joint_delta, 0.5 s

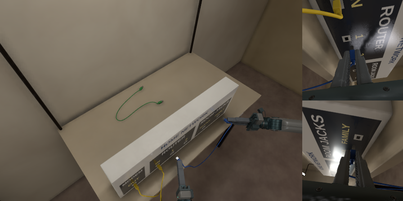R joints 24 40 -50 74 3 28 -51, 704 -211 61, 72 69 -2, -1 -3 -100, 12. L joints 29 41 -64 75 37 28 -79, 713 196 61, 77 -63 1, -1 0 100, 12. Torso joints 825. Base. Camera 545 524 997, 48 -41 -78, -65 -76 0

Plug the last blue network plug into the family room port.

R511463512444499519496488 L507469509458501494501488 B500500500
